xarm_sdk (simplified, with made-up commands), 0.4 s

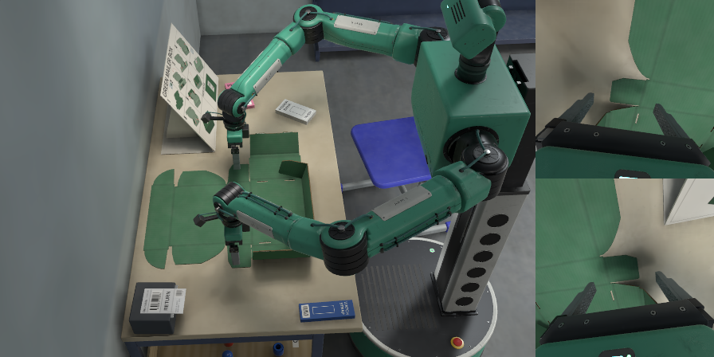R 687 -175 83, 0 6 -100, 0 -100 -6, 110. L 689 190 81, 0 -5 -100, 1 -100 5, 110. Base. Camera 593 1193 1441, 0 -68 -74, -100 3 -3
right.set_servo_cartesian([687.4, -175.0, 83.3, -176.7, 0.0, 0.1])
right.set_gripper_position(850)
left.set_servo_cartesian([689.3, 190.3, 81.2, 177.3, 0.2, 0.3])
left.set_gripper_position(850)
base.move(0.0, 0.0, 0.0)

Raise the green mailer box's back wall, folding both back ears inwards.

right.set_servo_cartesian([691.2, -160.1, 54.3, -177.7, -0.4, 0.1])
left.set_servo_cartesian([693.1, 176.1, 51.7, 178.1, -0.2, 0.3])
base.move(0.0, 0.1, 0.0)
